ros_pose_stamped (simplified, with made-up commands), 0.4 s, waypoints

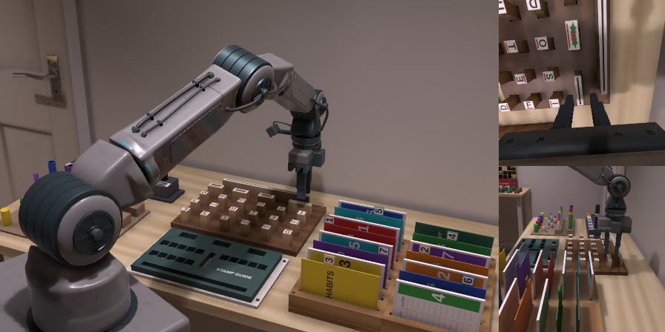R 723 136 877, 0 -1 -100, 92 39 -1, 25. Base. Camera -271 -719 1532, 63 66 -41, 73 -69 1
pose: {position: {x: 0.7229, y: 0.1363, z: 0.8765}, orientation: {x: 0.553, y: 0.833, z: -0.006, w: 0.002}}
gripper: {position: 0.0253}
base: {forward: 0.0000, left: 0.0000, turn_left: 0.000}

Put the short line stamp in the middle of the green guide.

pose: {position: {x: 0.7162, y: 0.1407, z: 0.8504}, orientation: {x: 0.553, y: 0.833, z: 0.000, w: 0.000}}
base: {forward: -0.0001, left: 0.0000, turn_left: 0.000}
